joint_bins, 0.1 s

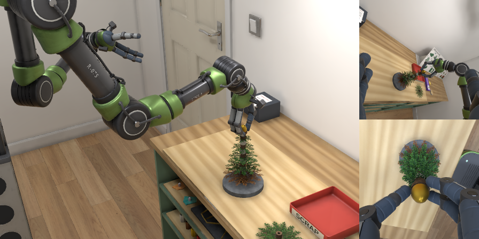R joints -10 19 82 8 -62 167, 643 -109 232, 0 -1 -100, -93 -36 1, 21, tips 0 -20 146, 12 18 147, -12 18 147. L joints 49 -12 113 113 -102 67, 448 289 428, 81 -54 -22, -19 -60 77, 126, tips 0 75 145, 12 -74 147, -12 -74 147. Torso joints 827. Base. Camera -57 -1266 1005, 34 81 -48, 91 -41 -6

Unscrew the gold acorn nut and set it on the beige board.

128 128 128 128 128 128 8 128 130 127 128 127 128 128 126 128 128 128 128 128 128 128 255 128 128 128 128 128 128 128 128 128 128 128 128 128
